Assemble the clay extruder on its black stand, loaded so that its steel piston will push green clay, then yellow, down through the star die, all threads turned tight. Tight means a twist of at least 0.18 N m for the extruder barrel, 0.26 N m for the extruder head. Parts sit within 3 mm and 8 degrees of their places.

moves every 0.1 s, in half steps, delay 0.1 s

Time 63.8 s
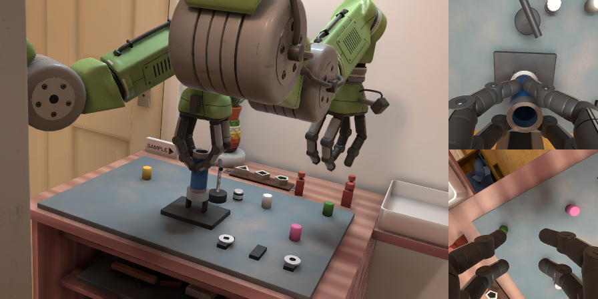C517 R558566470500600500421500438034t518475647i518525647m482525647r482475647e523520403 L495573467500600500592500461002t521508645i518489645m482494644r482509645e438537423

L500494500499488498500t498514502i500489501m500485502r500513502
L499492498502488499500t498509501i500491501m500487502r500511502
L496494497502486499500t498502501i500497501m500495501r500504501
L496496497500476500500t499499500m500500501r500499500
L496498497500442500500m500502500
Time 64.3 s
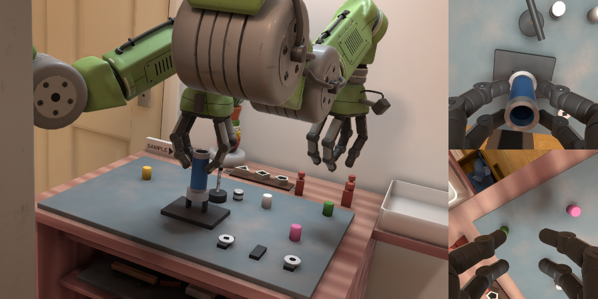C517 R558566470500600500421500438034t518475647i518525647m482525647r482475647e523520403 L496572467500600500596500472028t518522647i518478647m482477647r482523647e438536423

L497500499500406500500i500501500
L499500498500388500500
L499500498500386500500
L499498498500386500500m500501500
L497498499500384500500
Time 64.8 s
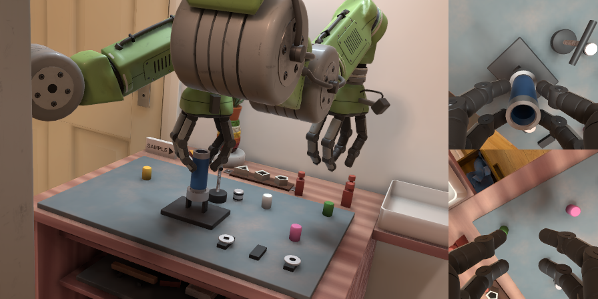C517 R558566470500600500421500438034t518475647i518525647m482525647r482475647e523520403 L496573467500600500584500555026t518521647i518479647m482478647r482521647e437532422

L497498499500384500500
L497500499502384499500
L497498499502386499500
L498500496500386500500
L499498498500384500500
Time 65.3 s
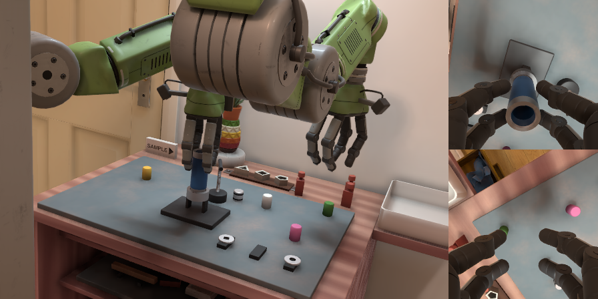C517 R558566470500600500421500438034t518475647i518525647m482525647r482475647e523520403 L496572467500600500495500600026t518521647i518479647m482479647r482520647e436527421

L499498498500384500500
L497498499500384500500
L497500499500386500500
L497500499500384500500
L498498496500384500500
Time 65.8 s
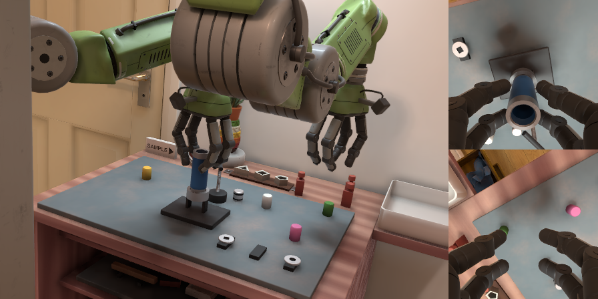C517 R558566470500600500421500438034t518475647i518525647m482525647r482475647e523520403 L496573467500600500411500546026t518521647i518479647m482479647r482520647e435521420

Re501498502 L499498498502384499500e500488500
L499500498502386499500
L497500499500386500500
L497498499499384498500
L497498499499384498500
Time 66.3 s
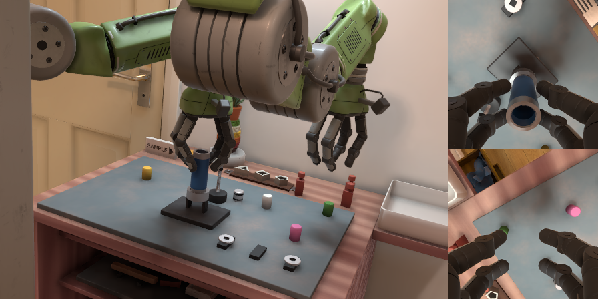C517 R558566470500600500421500438034t518475647i518525647m482525647r482475647e523520403 L496572467500600500416500446026t518521647i518479647m482479647r482520647e435517420

L496498497500384500500
L498498496500384500500
L499500498500392500500
L499500498500432500500
L497498499
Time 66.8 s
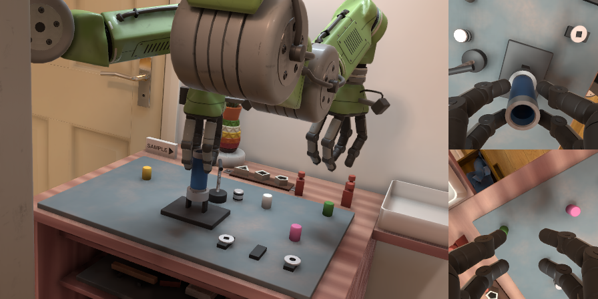C517 R558566470500600500421500438034t518475647i518525647m482525647r482475647e523520403 L496573467500600499499499400026t518521647i518479647m482479647r482520647e434512420

L497498499502496499500
hold
hold
L499498498500504500500t500497500i500504500m500504500r500497500
L499498498500508500500t500495500i500506500m500506500r500494500
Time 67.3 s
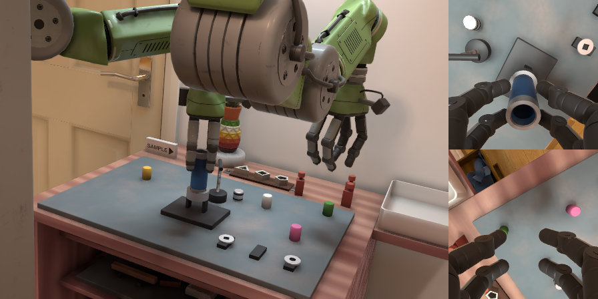C517 R558566470500600500421500438034t518475647i518525647m482525647r482475647e523520403 L496572467500600500504500400026t518521647i518479647m482479647r482520647e434512420

L499498498500510500500t500495500i500506500
L499500498500510500500t500495500i500506500m500506500r500494500
L497500499500512500500t500495500i500506500m500506500r500494500
L497498499500514500500t500495500i500506500r500495500
L496498497500520500500t500497499i500505498m500505498r500495498
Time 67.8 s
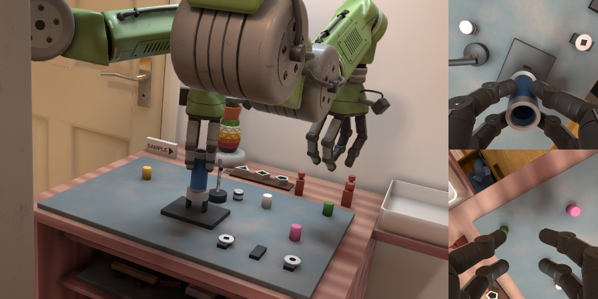C517 R558566470500600500421500438034t518475647i518525647m482525647r482475647e523520403 L496572467500600500494500400011t518513647i518487647m482487647r482513647e434512420

L498500496500526500500t500492496i500513494m500513494r500487494
L499502498500532500500t500490495i500516492m500516492r500484492
L499504498500536500500t500490495i500517491m500517492r500484492
L499506498500538500500t500492496i500516493m500515493r500485493
L498508496500544500500t499490495i500517492m500517492r500483492
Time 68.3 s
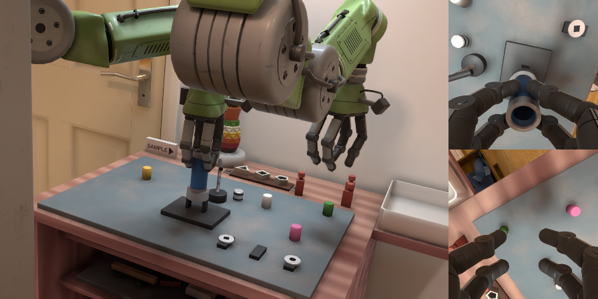C517 R558566470500600500421500438034t518475647i518525647m482525647r482475647e523520403 L496573467500600500468500405004t519510645i518490646m482490646r482510645e434514420

L498510496500570500500t499489495i500519491m500519491r500481491
L498510496500598500500t499487494i500522489m500521489r500479489
L498510496500612500500
L496510497498614501500i500521489
L496510497498614501500t499488494m500520490
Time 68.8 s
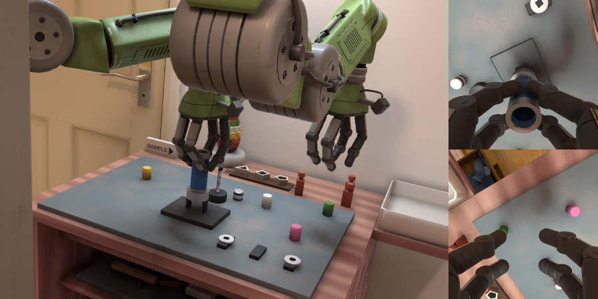C517 R558566470500600500421500438034t518475647i518525647m482525647r482475647e523520403 L496573467501600501411501454003t519509645i518490645m482491645r482510645e434517420

L496510497498608501500
L496510497500586500500
L496510497501562502500
L496510497499550503500
L496510497498548501500
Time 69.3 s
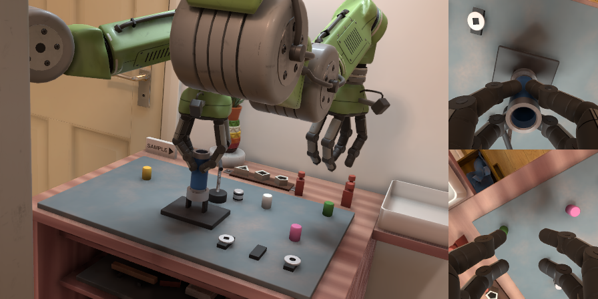C517 R558566470500600500421500438034t518475647i518525647m482525647r482475647e523520403 L496573467500600501404500529003t519509645i518490645m482491645r482510645e435520420

L496510497498548501500
L496510497500548500500
L496510497501548502500
L496510497501548502500
L496510497498548501500
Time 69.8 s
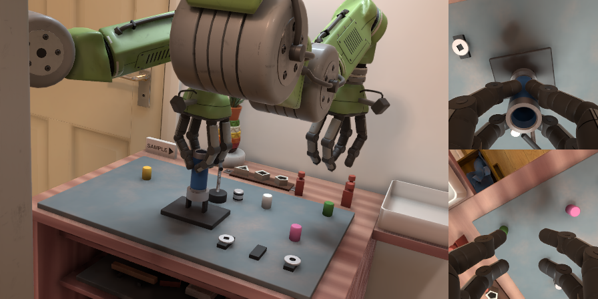C517 R558566470500600500421500438034t518475647i518525647m482525647r482475647e523520403 L496573467500600501426500567003t519509645i518490645m482491645r482510645e435522420

L497510499498548501500
L497510499500548500500
L496510497500548500500
L497510499500548500500
L497510499501550502500i501521489m501519490r501479489
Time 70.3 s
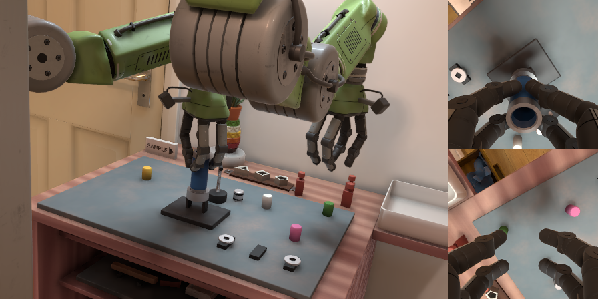C517 R558566470500600500421500438034t518475647i518525647m482525647r482475647e523520403 L496573467501600500461500592003t519509645i518490645m482491645r482510645e435523421

L497508499501548502500i501521489m501519490r501479489
L496508497498548501500i501521489m501519490r501479489
L497508499498548501500t498488494i501521489m501519490r501479489
L497508499500548500500i501521490m501519491r501479490
L496508497500548500500i501521490m502519491r501479490
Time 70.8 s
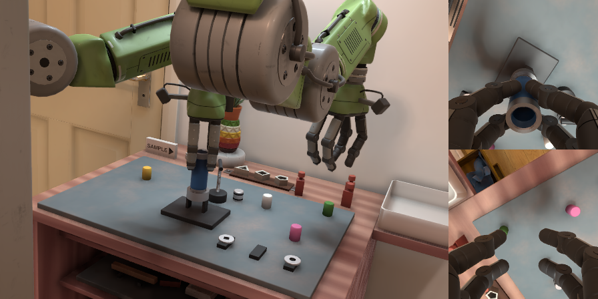C517 R558566470500600500421500438034t518475647i518525647m482525647r482475647e523520403 L496573467500600500504500600003t519509645i518490645m482491645r482510645e435525421

L496508497500548500500i502521489m502519490r502479489
L497510499501548502500i502521489m502519490r502479489
L497510499501548502500i502521489m502519490r502479489
L496508497500550500500i502522490m502519491r502479490
L497508499500550500500t499488494i500522489m500519490
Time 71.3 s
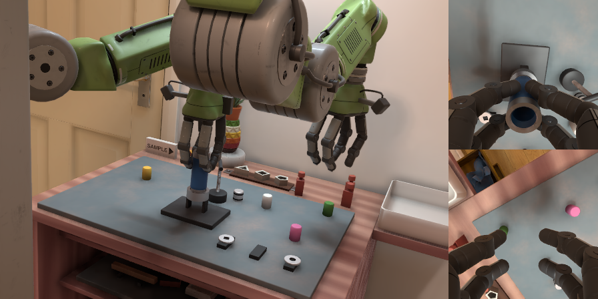C517 R558566470500600500421500438034t518475647i518525647m482525647r482475647e523520403 L496574467500600500545500589003t520509644i518490645m482493644r482509645e436527421

L497508499500548500500
L497508499500548500500
L496506502500550500500
L496506502500548500500
L498504501500536500500
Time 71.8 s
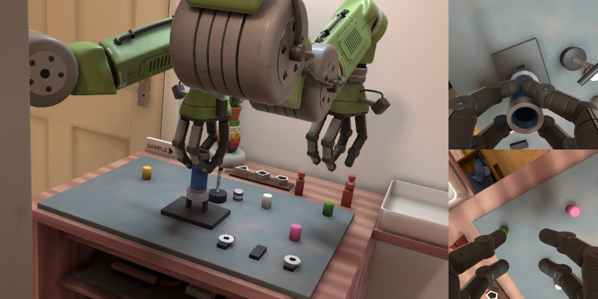C517 R558566470500600500421500438034t518475647i518525647m482525647r482475647e523520403 L496574466500600500579500562000t522504642i518489645m482498642r482506644e436529421

L498504501500524500500
L498504501500518500500
L498504501501518502500
L498504501501518502500
L499500498500500500500
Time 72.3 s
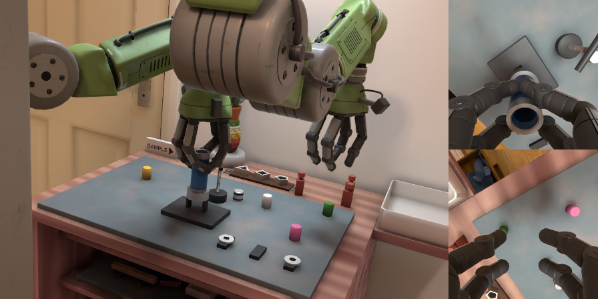C517 R558566470500600500421500438034t518475647i518525647m482525647r482475647e523520403 L496574466500600500590500545000t522502641i518489645m482499642r482507644e436529421

hold
hold
hold
hold
hold
L500508500500504500500
